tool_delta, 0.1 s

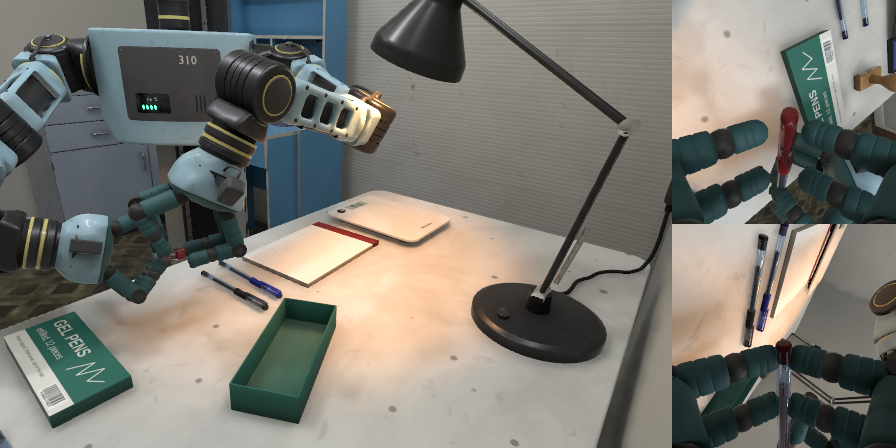R -209 264 513, 83 32 45, 6 -86 50, 3, tips 19 -9 108, 19 9 107, -19 9 107, -19 -9 108. L -182 231 439, -43 87 -26, -79 -50 -37, 19, tips 19 18 110, 19 -17 109, -19 -17 109, -19 18 109. Camera 341, 1 38 93, 100 -3 0

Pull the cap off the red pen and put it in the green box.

R500500500500500500497t500506496i500490493m500491494r500511490 L500500500500500500495t500495499i500505500m500505500r500495500
